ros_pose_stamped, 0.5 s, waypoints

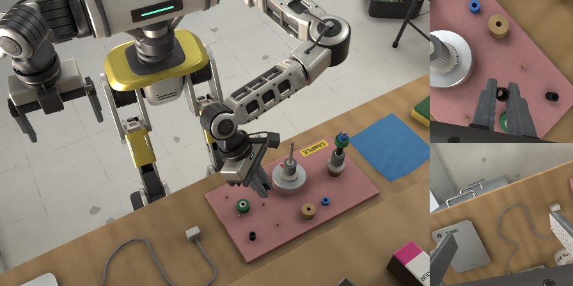R 369 -246 339, 0 0 -100, 0 100 0, 110. L 483 99 83, 35 34 -87, 69 -72 0, 13. Base. Camera 992 -152 970, -59 17 -79, 35 94 -6
right_pose: {position: {x: 0.3687, y: -0.2464, z: 0.3386}, orientation: {x: 0.001, y: 1.000, z: 0.000, w: 0.001}}
right_gripper: {position: 0.1100}
left_pose: {position: {x: 0.4833, y: 0.0989, z: 0.0828}, orientation: {x: -0.898, y: -0.361, z: -0.232, w: 0.094}}
left_gripper: {position: 0.0127}
base: {forward: 0.0000, left: 0.0000, turn_left: 0.000}

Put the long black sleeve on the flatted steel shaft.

right_pose: {position: {x: 0.3684, y: -0.2465, z: 0.3379}, orientation: {x: 0.001, y: 1.000, z: 0.000, w: 0.000}}
left_pose: {position: {x: 0.4839, y: 0.1009, z: 0.2116}, orientation: {x: -0.960, y: -0.126, z: -0.249, w: 0.032}}
left_gripper: {position: 0.0000}
base: {forward: -0.0001, left: 0.0000, turn_left: 0.000}
